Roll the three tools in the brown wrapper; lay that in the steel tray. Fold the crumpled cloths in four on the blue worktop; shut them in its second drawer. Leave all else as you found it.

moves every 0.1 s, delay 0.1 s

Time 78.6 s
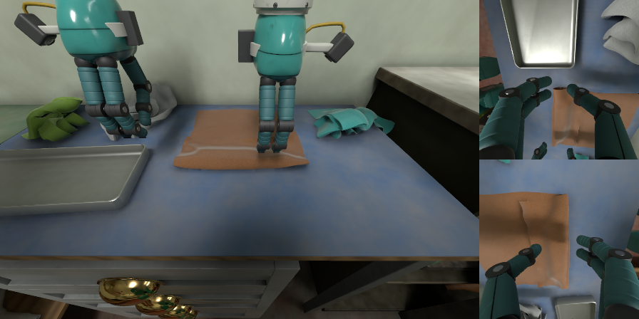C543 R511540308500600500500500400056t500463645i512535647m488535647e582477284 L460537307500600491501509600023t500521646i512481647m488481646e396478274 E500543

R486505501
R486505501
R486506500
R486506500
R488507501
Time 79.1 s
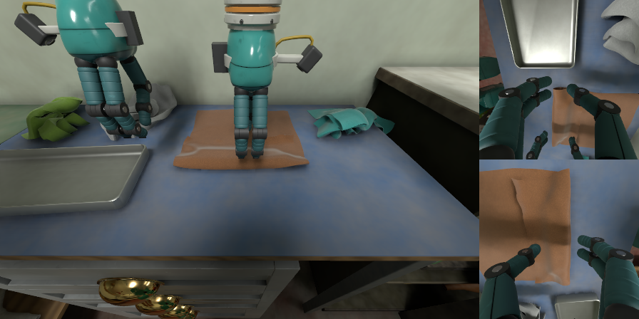C543 R503543309500600500500500400057t500462645i512536647m488536647e574479285 L460537307500600491501509600023t500521646i512481647m488481646e396478274 E500543

R490508501
R493511500
R495512500
R498514500
R499514500
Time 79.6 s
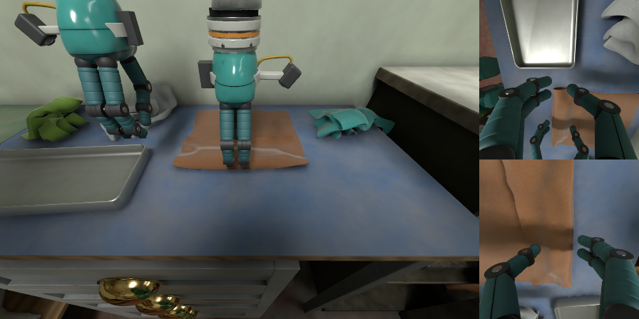C543 R499549309500600500500500400057t500462645i512536647m488536647e569482285 L460537307500600491501509600023t500521646i512481647m488481646e396478274 E500543

R500512500
R501508500
hold
R500501500
hold
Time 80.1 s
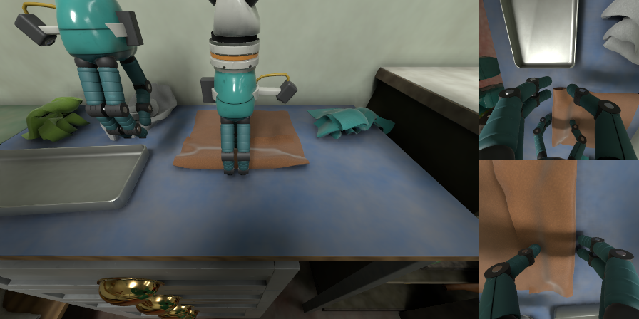C543 R499553309500600500500500400057t500462645i512536647m488536647e569485285 L460537307500600491501509600023t500521646i512481647m488481646e396478274 E500543

hold
Rt500505500i500495500m500495500
hold
Rt500505500i500495500m500495500
Rt500505500i500495500m500495500
Rt500505500i500495500m500495500
Rt500505500i500495500m500495500
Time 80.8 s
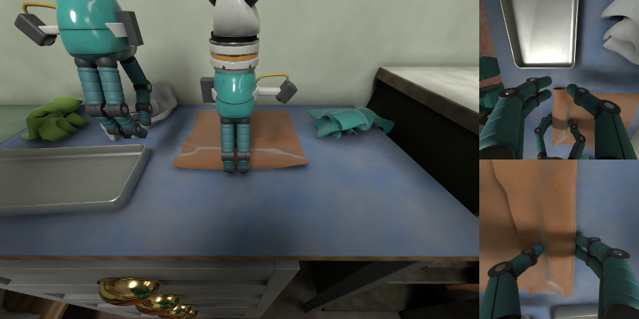C543 R499553309500600500500500400044t500469645i512530647m488530647e569485285 L460537307500600491501509600023t500521646i512481647m488481646e396478274 E500543

Rt500505500i500495500m500495500
Rt500505500i500494500m500495500
Rt500506500m500494500
Rt500501499i500494499m500494499
Ri500493499m500493499
